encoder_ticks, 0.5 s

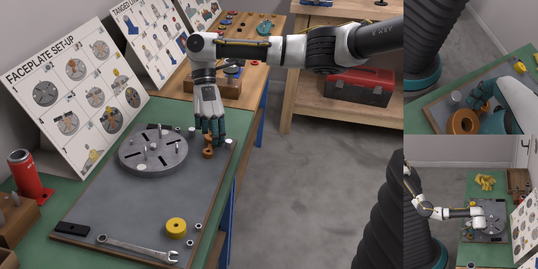R joints 16 55 64 87 -102 -107, 332 -530 42, 0 0 -100, 1 100 0, 58, tips 15 10 124, 24 83 125, 6 83 126, -10 40 66, -22 39 60. Torso joints 428. Base. Camera 520 268 633, -15 -80 -58, -98 19 0
2225,2674,2777,3040,887,836,58,15,10,124,24,83,125,6,83,126,-10,40,66,-22,39,60,428,0,0,2048

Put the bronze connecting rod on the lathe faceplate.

2231,2666,2765,3029,888,826,48,15,15,124,24,78,125,6,78,125,-10,40,66,-21,39,60,428,0,0,2048
